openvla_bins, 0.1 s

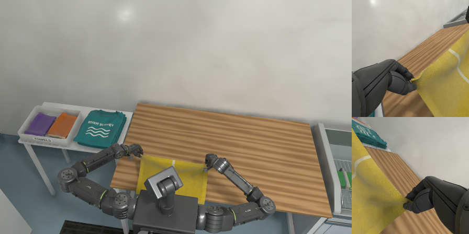R 186 280 1734, -13 56 82, -20 -82 53, 2, tips 12 28 105, 18 42 105, 3 43 106, -10 38 103, -23 40 92. L -215 232 1765, 32 65 68, -46 74 -49, 1, tips 12 -32 105, 18 -48 106, 3 -43 105, -11 -40 103, -23 -42 92. Base. Camera 1651, 3 -69 -72

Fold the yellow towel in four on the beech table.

128 127 134 128 128 128 0 128 128 128 128 128 128 128 128 128 128 128 128 128 128 128 128 127 134 128 128 128 1 128 128 128 128 128 128 128 128 128 128 128 128 128 128 128 128 128 128
